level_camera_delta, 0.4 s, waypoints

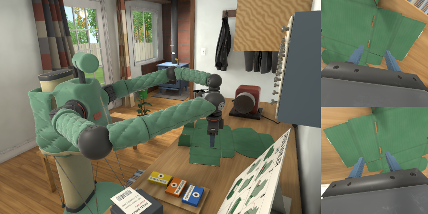R 229 495 894, 5 97 23, 23 -23 95, 62. L 298 496 1183, -6 97 -23, 23 23 95, 62. Base. Camera 570, -1 34 94, 100 4 0

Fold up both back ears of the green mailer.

R564535470485500504500 L569535499514500497500 B500500500
